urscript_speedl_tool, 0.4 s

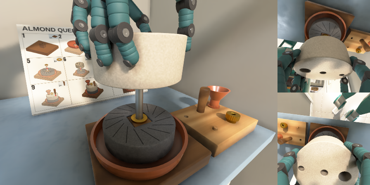R 24 -1 161, 10 100 1, -77 8 -63, 104, tips 0 -62 147, 12 51 148, -12 68 147. L -26 0 222, 29 88 -37, 78 0 63, 110, tips 0 65 146, 12 -57 147, -12 -68 147. Base. Head 8 22. Camera 1004, 0 37 93, 100 0 0

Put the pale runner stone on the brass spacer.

speedl(in_tool([0.000, -0.001, 0.028, 0.00, 0.01, 0.02]), a=5) # right
rq_move(75) # right
set_thumb([0.000, 0.000, 0.000]) # right
set_index([0.000, 0.000, 0.000]) # right
set_middle([0.000, 0.000, 0.000]) # right
speedl(in_tool([0.014, 0.004, 0.026, 0.01, -0.03, 0.01]), a=5) # left
rq_move(63) # left
set_thumb([0.000, 0.000, 0.000]) # left
set_index([0.000, 0.000, 0.000]) # left
set_middle([0.000, 0.000, 0.000]) # left
set_base([0.000, 0.000, 0.000])
set_head([0.00, 0.00])
